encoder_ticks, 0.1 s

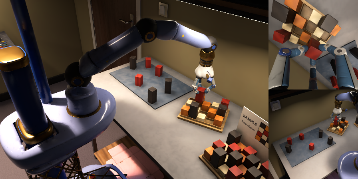R joints 29 53 12 63 -11 64 -130, 610 -234 139, 0 0 -100, -40 92 0, 37, tips 0 -25 144, 24 12 145, -25 13 145. Torso joints 567. Base. Camera -239 -808 817, 49 67 -57, 80 -60 -2
2382,2656,2190,2768,1920,2778,564,37,0,-25,144,24,12,145,-25,13,145,567,0,0,2048

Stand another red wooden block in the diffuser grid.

2385,2658,2192,2798,1911,2741,548,22,0,-20,143,11,8,140,-12,10,140,567,0,0,2048
